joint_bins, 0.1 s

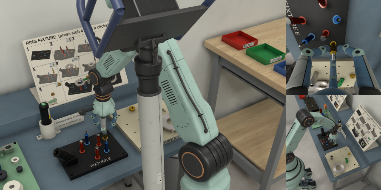R joints -11 26 107 -2 39 44, 453 89 49, 0 0 -100, 85 -52 0, 25, tips 0 -21 147, 18 10 146, -18 10 147. Torso joints 276. Base. Camera -555 562 978, 69 -45 -57, -53 -85 2

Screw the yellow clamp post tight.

128 128 128 128 128 84 45 128 128 128 128 128 128 128 128 128 128 128 128 128
